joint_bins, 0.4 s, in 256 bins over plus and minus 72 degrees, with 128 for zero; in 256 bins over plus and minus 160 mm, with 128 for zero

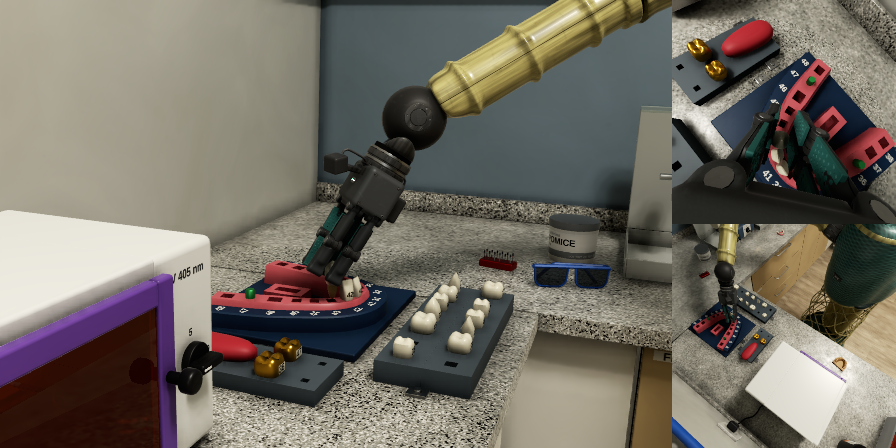R joints 125 37 39 106 -60 -28 -13, 796 -123 96, 27 43 -86, 84 -55 0, 21. Torso joints 666. Base. Camera 117 578 380, 67 -71 -23, -72 -69 2

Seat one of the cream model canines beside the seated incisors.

126 127 126 128 126 131 129 0 128 128 128 128
